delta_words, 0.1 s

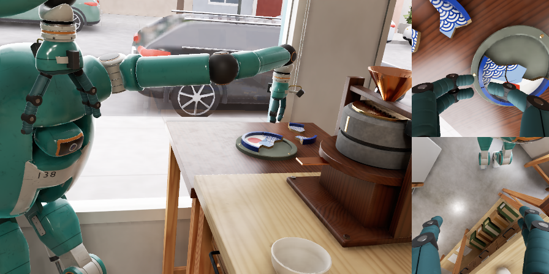R -253 266 739, 0 100 0, 57 0 82, 126, tips 0 -75 146, 12 74 147, -12 74 147. L 281 441 1350, 0 100 -1, -37 -1 -93, 20, tips 0 19 129, 12 -17 131, -12 -17 130. Base. Camera 513, 3 36 93, 100 -9 0

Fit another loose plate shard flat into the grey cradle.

R right 0 L up 7 tipaway 0 open 1t500501500i500499500m500499500 B500500500
